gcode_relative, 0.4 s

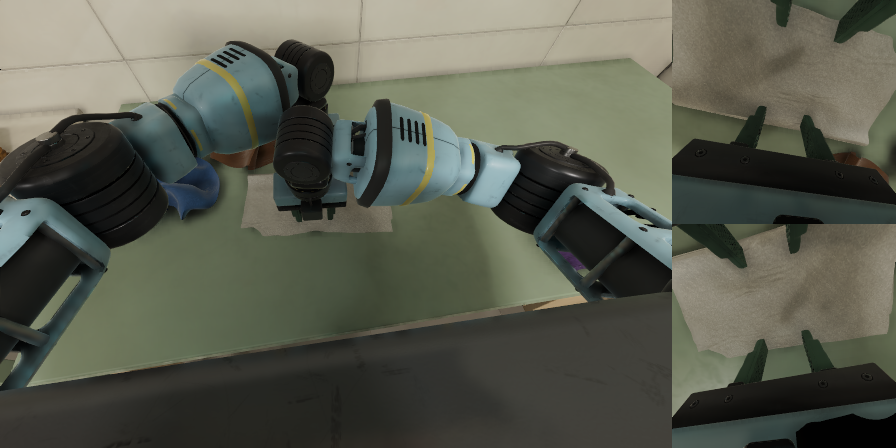R 487 -10 841, 19 -1 -98, -6 -100 0, 49. L 596 -21 841, -6 0 -100, 5 100 -1, 49. Base. Head -8 58. Camera 187 -10 1280, 52 -7 -85, -14 -99 0

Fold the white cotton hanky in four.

T1 G91 G1 X9.1 Y-13.6 Z8.4 A-0.7 B0.6 C14.5 S48.9
T2 G91 G1 X1.1 Y12.8 Z5.0 A0.2 B0.3 C14.0 S49.0
